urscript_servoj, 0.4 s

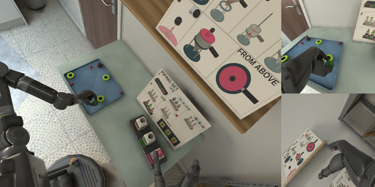R joints 69 -1 -2 121 11 -80 84, 529 -121 554, 63 77 11, 73 -63 26, 96, tips 15 -12 123, 21 106 124, 4 106 125, -13 107 122, -28 104 102. L joints 39 95 -56 138 27 -55 126, 402 358 70, 36 -35 -87, -70 -72 0, 7, tips 14 -32 124, 15 -65 125, 7 -44 68, -10 -40 60, -21 -39 54. Torso joints 238. Base. Camera 359 -83 1067, 30 34 -89, 88 -45 13
servoj([1.2026, -0.0204, -0.0382, 2.1076, 0.1985, -1.3927, 1.4707]) # right
rq_move(0) # right
set_thumb([0.015, -0.012, 0.123]) # right
set_index([0.021, 0.106, 0.124]) # right
set_middle([0.004, 0.106, 0.125]) # right
set_ring([-0.013, 0.107, 0.122]) # right
set_little([-0.028, 0.104, 0.102]) # right
servoj([0.6756, 1.6589, -0.9796, 2.4021, 0.4702, -0.9639, 2.1906]) # left
rq_move(236) # left
set_thumb([0.014, -0.032, 0.124]) # left
set_index([0.015, -0.065, 0.125]) # left
set_middle([0.007, -0.044, 0.068]) # left
set_ring([-0.010, -0.040, 0.060]) # left
set_little([-0.021, -0.039, 0.054]) # left
set_torso([0.238])
set_base([0.000, 0.000, 0.0000])

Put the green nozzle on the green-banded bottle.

servoj([1.2065, -0.0204, -0.0380, 2.1066, 0.1990, -1.3946, 1.4710]) # right
servoj([0.9119, 1.2348, -0.8924, 2.3656, 0.6389, -1.4048, 1.9230]) # left
rq_move(255) # left
set_thumb([0.015, -0.043, 0.121]) # left
set_index([0.016, -0.056, 0.123]) # left
set_middle([0.007, -0.044, 0.063]) # left
set_ring([-0.010, -0.041, 0.057]) # left
set_little([-0.021, -0.041, 0.051]) # left
set_torso([0.237])
